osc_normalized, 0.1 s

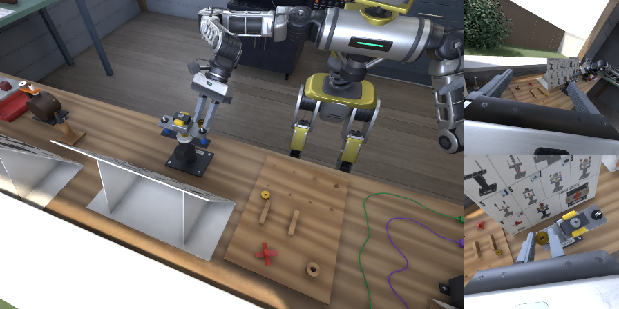R 463 -417 213, 57 -19 -80, -32 -95 -1, 26. L 404 177 364, 66 -75 -7, -74 -66 10, 110. Base. Camera 952 -175 716, -61 -19 -77, -30 95 0

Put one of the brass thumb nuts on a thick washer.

[-0.002, -0.001, 0.001, -0.002, -0.004, -0.006, 0.71, 0.000, 0.000, 0.000, 0.000, 0.000, 0.000, -1.00, 0.000, 0.000, 0.000]
